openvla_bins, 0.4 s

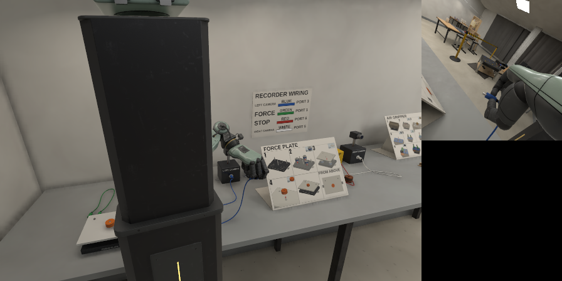R 195 164 901, 29 95 14, 58 -5 -81, 0, tips 22 42 127, 24 69 130, 8 54 76, -13 52 68. Base. Camera 1480, -3 -94 -34

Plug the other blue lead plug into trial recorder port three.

96 78 129 92 91 106 0 128 128 128 128 128 128 128 128 128 128 128 128 128 128 128
